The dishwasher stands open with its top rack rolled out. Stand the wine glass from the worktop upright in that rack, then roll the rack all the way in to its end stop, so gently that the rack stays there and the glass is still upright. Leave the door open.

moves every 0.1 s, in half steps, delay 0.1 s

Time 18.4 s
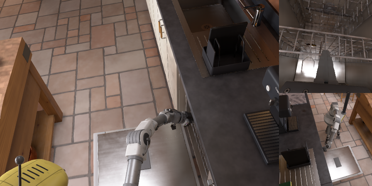C549 R556826466580557516480500598000e470742393

R512500501
R500500500
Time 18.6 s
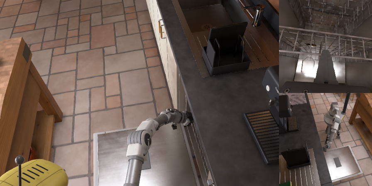C549 R557826466580558516480500598000e471743393

hold
hold
hold
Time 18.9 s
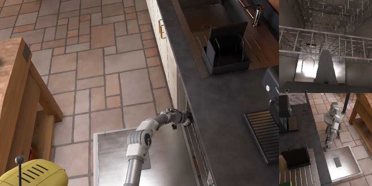C549 R557826466580557516480500598000e471743393

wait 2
R491498499500500500540
R478496497500500500540
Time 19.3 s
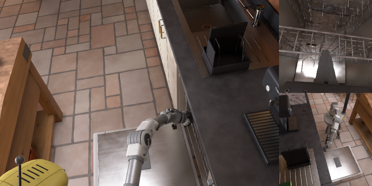C549 R557826466580557516480500598000e471743393

R456494497500498500540
R438490494500500500540
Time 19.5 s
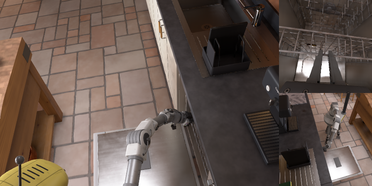C549 R555825465580557516480500598029e467741393

R415486493500500500540
R403484489500500500529
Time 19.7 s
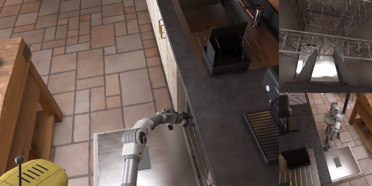C549 R550825465580557517480500598051e464739393

R396484489
R399484489
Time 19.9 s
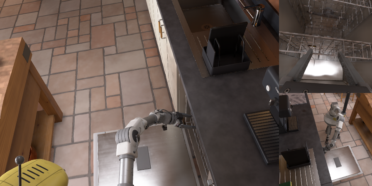C549 R538823463580557517479500598080e453733393

R407486490
R424488491
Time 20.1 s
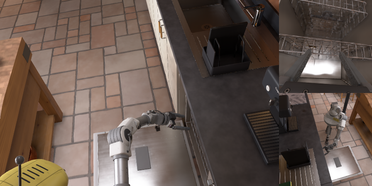C549 R528821462580557517479500598080e446730391

R444492493
R466494496
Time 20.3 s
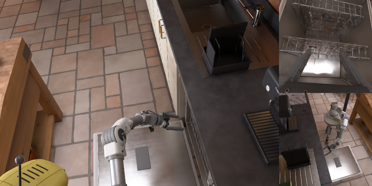C549 R521820461580557517479500598080e442729390

R484498499
hold
